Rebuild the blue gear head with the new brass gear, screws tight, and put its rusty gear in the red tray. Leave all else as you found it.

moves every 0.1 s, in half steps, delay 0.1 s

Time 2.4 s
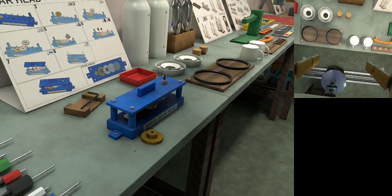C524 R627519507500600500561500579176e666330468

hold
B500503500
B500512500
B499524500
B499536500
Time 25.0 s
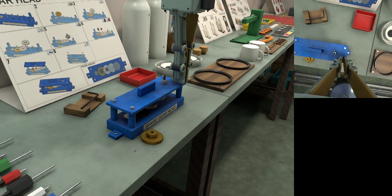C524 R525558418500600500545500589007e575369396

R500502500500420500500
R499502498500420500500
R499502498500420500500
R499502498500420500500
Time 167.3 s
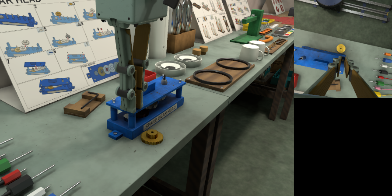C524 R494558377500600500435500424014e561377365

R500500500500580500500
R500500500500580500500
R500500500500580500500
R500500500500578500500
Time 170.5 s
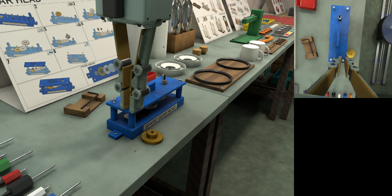C524 R494558377500600500566500425014e561377365

R500500500500578500500
R500500500500578500500
R500500500500570500500
R500500500500540500500
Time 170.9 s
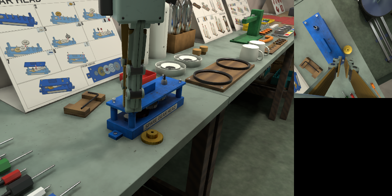C524 R494558377500600500515500401014e561377365

hold
hold
R500500500500498500493
hold
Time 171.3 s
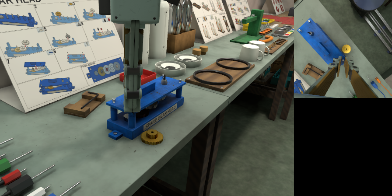C524 R494558377500600500509500400013e561377365

hold
hold
hold
R500500500500500500497
hold
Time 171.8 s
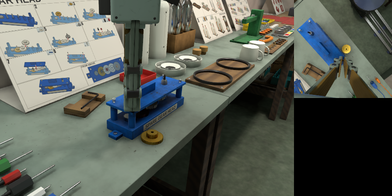C524 R494558377500600500510500400007e561377365

hold
R500500500501468502500
R500500500501434502500
R500500500500420500500
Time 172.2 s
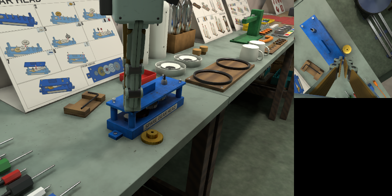C524 R495558377499600500533500406007e561377365

R498500501499418498500
R498500501500420500500
R499500503501420502500
R498500501503420501500
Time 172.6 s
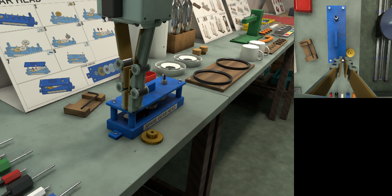C524 R495558377500600499581500441007e561377365

R498500501502420499500
R498500501500420500500
R499500503498420501500
R498500501500420500500
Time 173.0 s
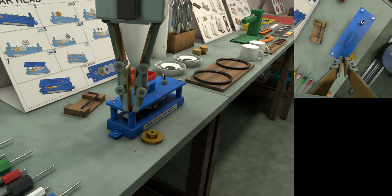C524 R495558377500600499600500498007e561377365

R498500501503420501500
R498500501503420501500
R498500501500420500500
R497500502500420500500
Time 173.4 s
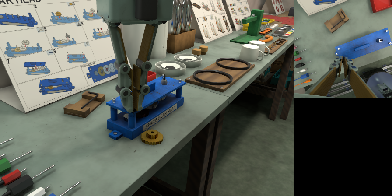C524 R495558377500600500583500556007e561377365

R497500502500420500500
R498500501501420502500
R498500501501422502500
R498500501500422500500
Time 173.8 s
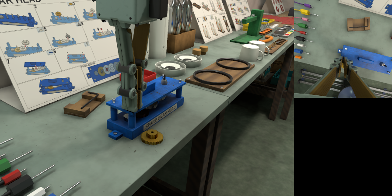C524 R495558377500600500537500593006e561377365

R498500501500420500500
R498500501500420500500
R498500501501420502500
R498500501500422500500
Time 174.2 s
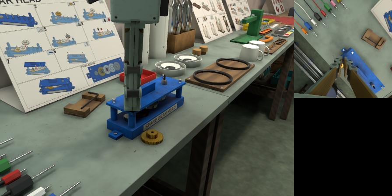C524 R495558377500600500477500597006e561377365

R498500501500422500500
R498502501501420502500
R498502501501420502500
R498502501500420500500
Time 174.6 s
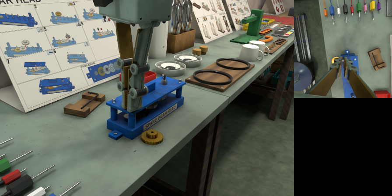C524 R495558377500600500426500567006e561377365

R498502501500420500500
R498502501501422502500
R498502501501422502500
R498502501501420502500
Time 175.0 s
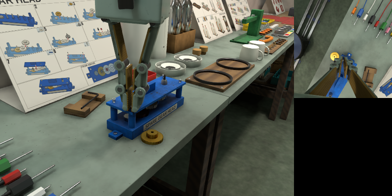C524 R495558377500600500401500513006e561377365

R498502501500420500500
R498502501500420500500
R498502501500420500500
R498502501501422502500
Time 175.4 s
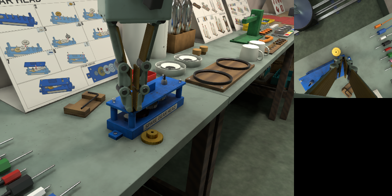C524 R495558377500600499411500454006e561377365

R498502501501422502500
R498502501501420502500
R498502501500430500507
R498502501500460500500
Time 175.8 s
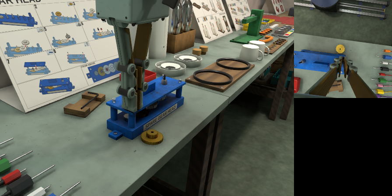C524 R495558377500600500450500413006e561377365

hold
hold
hold
hold
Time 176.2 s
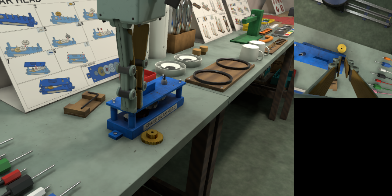C524 R495558377500600500455500411014e561377365

hold
hold
R500500500500534500500
R500500500500568500500
R500500500500580500500
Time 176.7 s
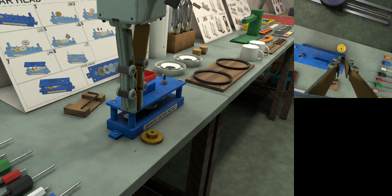C524 R494558377500600500440500420014e561377365

R500500500500580500500
R500500500500580500500
R500500500500578500500
R500500500500578500500
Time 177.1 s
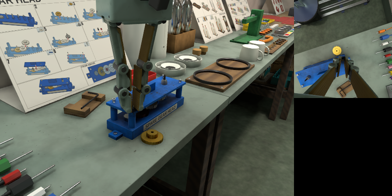C524 R494558377500600500405500468014e561377365

R500500500500580500500
R500500500500580500500
R500500500500580500500
R500500500500580500500
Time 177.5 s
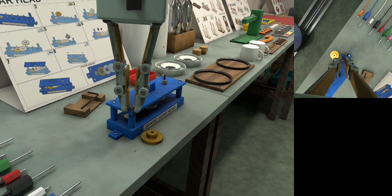C524 R494558377500600500404500528014e561377365

R500500500500580500500
R500500500500578500500
R500500500499580498500
R500500500499580498500
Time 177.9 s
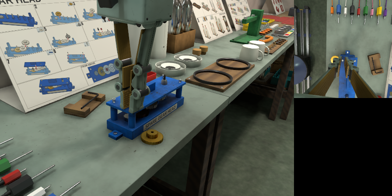C524 R494558377499600500437500577014e561377365

R500500500500580500500
R500500500500580500500
R500500500500578500500
R500500500500578500500
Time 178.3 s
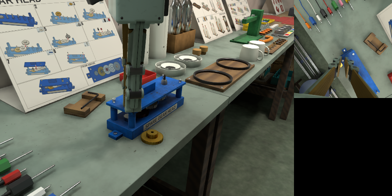C524 R494558377500600500492500600014e561377365

R499500498500580500500
R500500500500580500500
R500500500500580500500
R500500500500580500500
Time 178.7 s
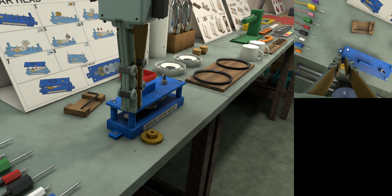C524 R494559377500600500550500587014e561377365

R500500500500580500500
R500500500500578500500
R500500500500580500500
R500500500500580500500
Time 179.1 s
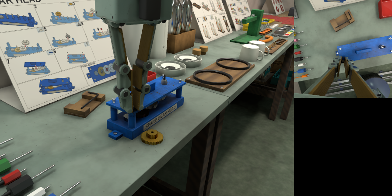C524 R494558377500600500590500543014e561377365

R500500500500580500500
R500500500500580500500
R500500500500578500500
R500500500500578500500
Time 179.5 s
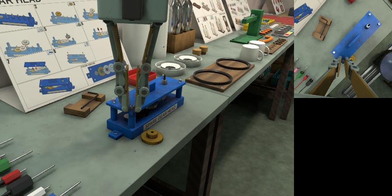C524 R494558377500600500599500483014e561377364

R500500500500580500500
R500500500500580500500
R500500500500580500500
R500500500500580500500
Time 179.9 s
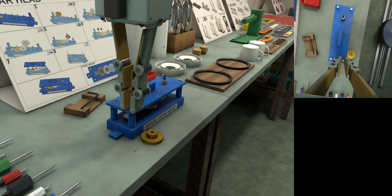C524 R494559377500600500572500430014e561377365

R500500500500580500500
R500500500500578500500
R500500500500568500500
R500500500500540500500
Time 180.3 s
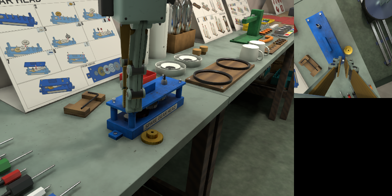C524 R494558377500600500520500402014e561377365

hold
hold
R500500500500498500493
hold
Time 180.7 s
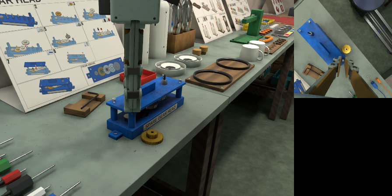C524 R494558377500600500509500400014e561377365

hold
hold
hold
hold
R498500501501466502500
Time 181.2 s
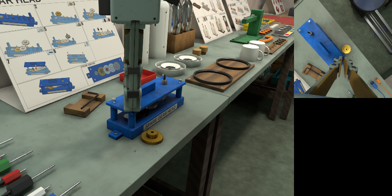C524 R495558377500600500509500400008e561377365

R498500501501434502500
R498500501500420500500
R498500501500418500500
R498500501500418500500
